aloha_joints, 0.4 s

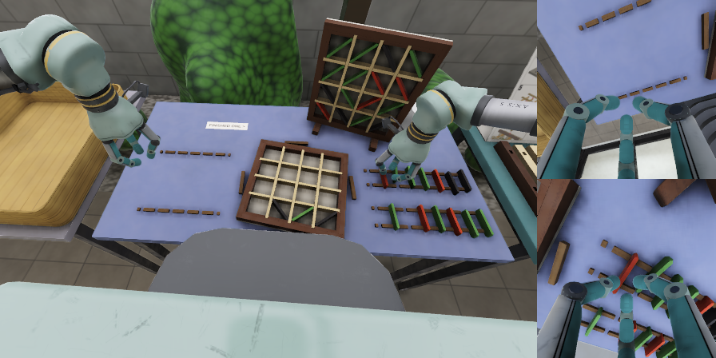R joints 91 51 -114 95 -114 80 -69, 500 -326 47, 0 -1 -100, 1 -100 1, 21, tips 0 -18 147, 16 9 147, -16 9 147. L joints 98 65 -98 119 -121 106 -58, 414 327 176, 0 0 -100, 21 -98 0, 21, tips 0 18 147, 17 -9 147, -16 -9 147. Torso joints 379. Base. Camera 95 5 600, 54 4 -84, 7 -100 0
[1.712, 1.129, -1.714, 2.074, -2.109, 1.847, -1.005, 0.15, 0.000, 0.018, 0.147, 0.017, -0.009, 0.147, -0.016, -0.009, 0.147, 1.584, 0.885, -1.981, 1.656, -1.998, 1.389, -1.202, 0.15, 0.000, -0.018, 0.147, 0.016, 0.009, 0.147, -0.016, 0.009, 0.147, 0.379, 0.000, 0.000, 0.000]

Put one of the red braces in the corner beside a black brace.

[1.712, 1.129, -1.714, 2.074, -2.109, 1.847, -1.005, 0.14, 0.000, 0.018, 0.147, 0.016, -0.009, 0.147, -0.016, -0.009, 0.147, 1.548, 0.868, -1.973, 1.623, -1.992, 1.360, -1.196, 0.15, 0.000, -0.018, 0.147, 0.016, 0.009, 0.147, -0.016, 0.009, 0.147, 0.379, 0.000, 0.000, 0.000]
